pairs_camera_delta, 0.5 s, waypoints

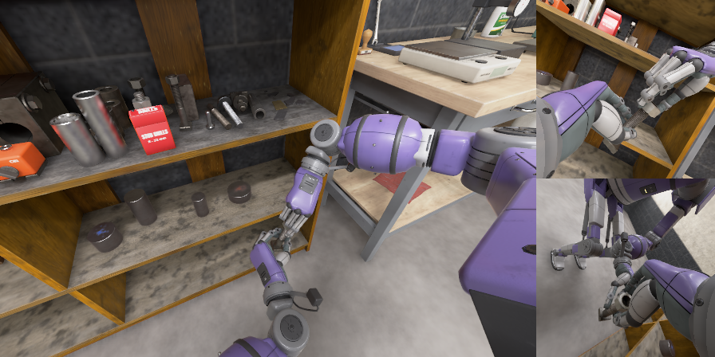R 59 111 541, -31 72 62, -31 55 -78, 33, tips 15 14 124, 15 80 126, 6 43 74, -10 40 66. L 31 151 576, 37 -34 87, 81 58 -12, 13, tips 17 -25 125, 23 -54 125, 5 -53 125, -11 -44 55. Head -36 42. Camera 1083, 0 -74 -67

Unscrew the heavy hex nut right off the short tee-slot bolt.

R: position x=-1 y=-1 z=-1 rotation rx=-21.0 ry=+46.0 rz=+41.1 grip=+1 thumb thumb_x=+0 thumb_y=-1 thumb_z=+0 index index_x=+1 index_y=+0 index_z=+0 middle middle_x=+0 middle_y=+0 middle_z=+0 ring ring_x=+0 ring_y=+0 ring_z=+0 | L: position x=+0 y=+0 z=-1 rotation rx=+0.0 ry=+0.0 rz=-0.1 grip=-13 thumb thumb_x=+6 thumb_y=-30 thumb_z=-11 index index_x=-3 index_y=+16 index_z=-7 middle middle_x=+0 middle_y=+10 middle_z=-5 ring ring_x=+0 ring_y=+0 ring_z=+0
